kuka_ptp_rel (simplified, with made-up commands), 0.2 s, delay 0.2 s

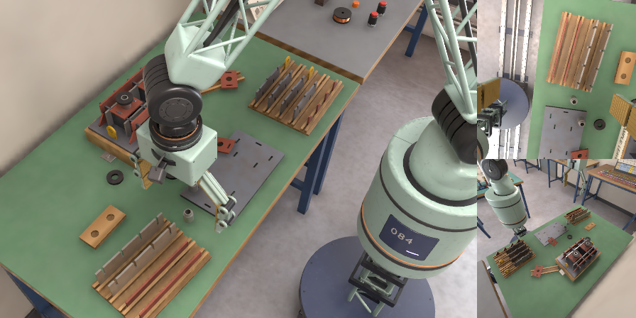R joints 45 26 122 0 32 -45, 460 -432 1107, 0 0 -100, 0 -100 0, 176. Torso joints 226. Base. Camera 878 -60 2001, -52 -31 -80, -54 84 3

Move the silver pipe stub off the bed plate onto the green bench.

PTP_REL {A1 3.63, A2 -0.35, A3 0.46, A4 0.18, A5 -0.12, A6 -3.84}
GRIP(123.3)
